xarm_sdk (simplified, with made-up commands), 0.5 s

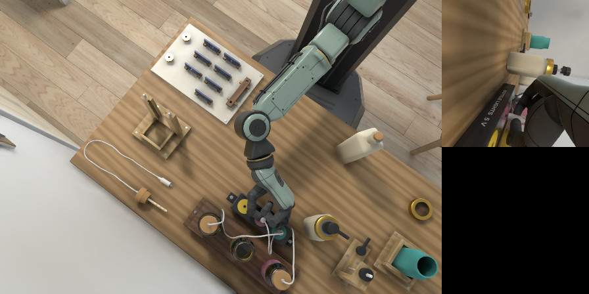R 629 26 56, 85 3 -53, -1 100 5, 0, tips 21 42 128, 25 66 130, 8 53 77, -13 50 69. Camera 669 -71 1032, -17 -9 -98, -46 89 0
arm.set_servo_cartesian([628.9, 26.0, 55.9, 175.0, 58.1, 176.4])
arm.set_gripper_position(0)
arm.move_thumb(21.3, 42.4, 127.9)
arm.move_index(24.7, 66.5, 130.1)
arm.move_middle(8.4, 52.6, 76.9)
arm.move_ring(-13.5, 50.2, 68.7)

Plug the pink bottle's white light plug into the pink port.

arm.set_servo_cartesian([628.8, 26.0, 40.8, 168.4, 58.7, 170.7])
arm.move_thumb(26.5, 68.6, 111.5)
arm.move_index(30.4, 42.4, 112.8)
arm.move_middle(8.3, 53.3, 76.2)
arm.move_ring(-13.5, 51.0, 67.1)
